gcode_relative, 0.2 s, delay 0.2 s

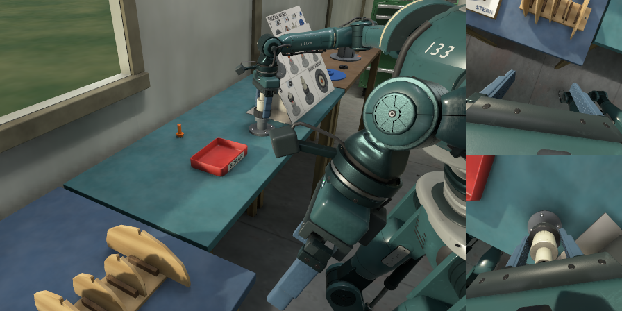R 416 -427 75, 6 2 -100, 42 -91 0, 58. L 334 353 221, 41 2 -91, -24 -96 -12, 110. Base. Camera 363 655 538, 12 -85 -51, -99 -14 -1

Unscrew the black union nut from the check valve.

T1 G91 G1 X0.0 Y-1.2 Z0.1 A0.3 B0.0 C22.3 S47.8
